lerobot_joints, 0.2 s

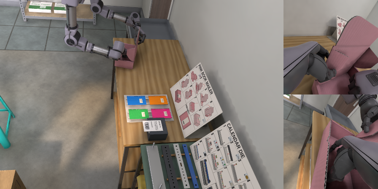R joints -9 -1 90 -144 71 99, 337 -61 817, -1 1 -100, 33 95 0, 44, tips 14 7 124, 24 88 125, 5 43 74, -11 40 66, -27 38 59. L joints 1 4 78 -111 61 159, 444 35 925, -20 -79 -57, -97 25 0, 5, tips 15 -31 123, 22 -58 123, 5 -44 72, -11 -40 64, -27 -38 58. Torso joints 579. Base. Camera 461 -1528 2039, 4 68 -73, 99 9 14
{"right_j1.pos": -9.4, "right_j2.pos": -1.3, "right_j3.pos": 89.5, "right_j4.pos": -143.9, "right_j5.pos": 71.1, "right_j6.pos": 99.5, "right_grip.pos": 46, "right_thumb_x.pos": 14.1, "right_thumb_y.pos": 6.6, "right_thumb_z.pos": 123.9, "right_index_x.pos": 24.2, "right_index_y.pos": 87.7, "right_index_z.pos": 125.4, "right_middle_x.pos": 5.0, "right_middle_y.pos": 43.4, "right_middle_z.pos": 74.5, "right_ring_x.pos": -11.3, "right_ring_y.pos": 40.1, "right_ring_z.pos": 65.9, "right_little_x.pos": -27.1, "right_little_y.pos": 37.7, "right_little_z.pos": 59.2, "left_j1.pos": 0.9, "left_j2.pos": 3.7, "left_j3.pos": 77.9, "left_j4.pos": -111.3, "left_j5.pos": 60.7, "left_j6.pos": 159.4, "left_grip.pos": 5, "left_thumb_x.pos": 15.3, "left_thumb_y.pos": -31.1, "left_thumb_z.pos": 122.5, "left_index_x.pos": 21.5, "left_index_y.pos": -58.5, "left_index_z.pos": 123.1, "left_middle_x.pos": 5.0, "left_middle_y.pos": -43.8, "left_middle_z.pos": 72.4, "left_ring_x.pos": -11.3, "left_ring_y.pos": -39.8, "left_ring_z.pos": 63.5, "left_little_x.pos": -27.1, "left_little_y.pos": -37.9, "left_little_z.pos": 57.7, "t1.pos": 578.5, "forward.pos": 0.0, "left.pos": 0.0, "turn_left.pos": 0.0}

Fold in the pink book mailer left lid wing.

{"right_j1.pos": -9.4, "right_j2.pos": -1.4, "right_j3.pos": 87.6, "right_j4.pos": -144.1, "right_j5.pos": 69.4, "right_j6.pos": 98.0, "right_grip.pos": 42, "right_thumb_x.pos": 11.0, "right_thumb_y.pos": 11.4, "right_thumb_z.pos": 124.5, "right_index_x.pos": 24.1, "right_index_y.pos": 90.3, "right_index_z.pos": 125.6, "right_middle_x.pos": 5.0, "right_middle_y.pos": 43.5, "right_middle_z.pos": 74.6, "right_ring_x.pos": -11.4, "right_ring_y.pos": 40.1, "right_ring_z.pos": 66.0, "right_little_x.pos": -27.1, "right_little_y.pos": 37.7, "right_little_z.pos": 59.3, "left_j1.pos": 0.7, "left_j2.pos": 3.8, "left_j3.pos": 78.4, "left_j4.pos": -111.3, "left_j5.pos": 60.7, "left_j6.pos": 159.6, "left_grip.pos": 0, "left_thumb_x.pos": 16.8, "left_thumb_y.pos": -43.6, "left_thumb_z.pos": 118.9, "left_index_x.pos": 21.0, "left_index_y.pos": -48.2, "left_index_z.pos": 119.3, "left_middle_x.pos": 5.0, "left_middle_y.pos": -43.9, "left_middle_z.pos": 69.6, "left_ring_x.pos": -11.3, "left_ring_y.pos": -40.4, "left_ring_z.pos": 61.7, "left_little_x.pos": -27.2, "left_little_y.pos": -37.9, "left_little_z.pos": 55.8, "t1.pos": 577.5, "forward.pos": 0.0, "left.pos": 0.0, "turn_left.pos": 0.0}
